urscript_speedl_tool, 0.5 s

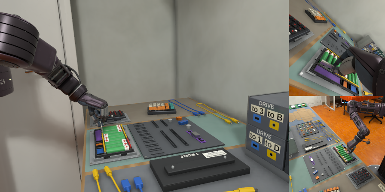R -161 242 681, 7 100 1, 99 -7 14, 0, tips 12 32 105, 14 44 106, 5 37 56, -8 35 49, -18 34 45. Base. Camera 290, -1 22 98, 100 5 0

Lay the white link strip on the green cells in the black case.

speedl(in_tool([-0.002, 0.000, 0.005, 0.04, 0.08, 0.11]), a=5)
rq_move(255)
set_thumb([0.000, 0.000, 0.000])
set_index([0.000, 0.000, 0.000])
set_middle([0.000, 0.000, 0.000])
set_ring([0.000, 0.000, 0.000])
set_little([0.000, 0.000, 0.000])
set_base([0.000, 0.000, 0.000])
